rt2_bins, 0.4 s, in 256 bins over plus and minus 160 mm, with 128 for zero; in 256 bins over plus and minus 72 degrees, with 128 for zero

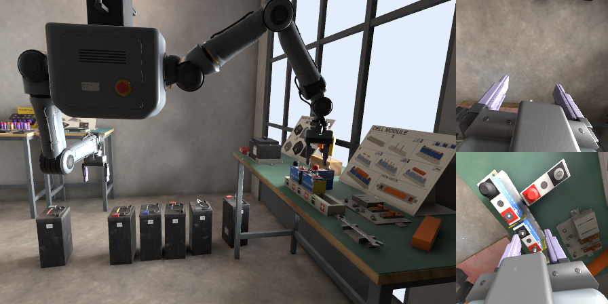R 41 -727 956, 0 -1 -100, -23 -97 1, 51. L 454 259 751, 0 0 -100, 0 -100 0, 94. Base. Camera -952 -314 1175, 98 -7 -19, -7 -100 3

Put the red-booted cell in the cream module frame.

0 160 104 132 128 128 69 115 128 128 128 128 128 128 0 128 128 128
